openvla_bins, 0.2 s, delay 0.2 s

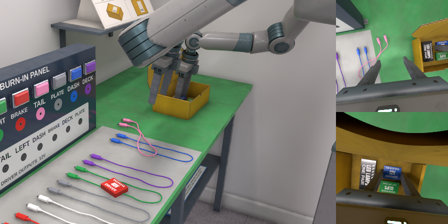R 53 -64 1656, -19 87 45, 42 -34 84, 61. L -35 -58 1368, -23 83 51, 43 -39 82, 81. Base. Camera 629, 7 -91 -40

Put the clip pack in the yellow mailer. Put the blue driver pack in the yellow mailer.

129 102 116 128 128 128 145 128 128 128 128 128 128 46 128 128 128
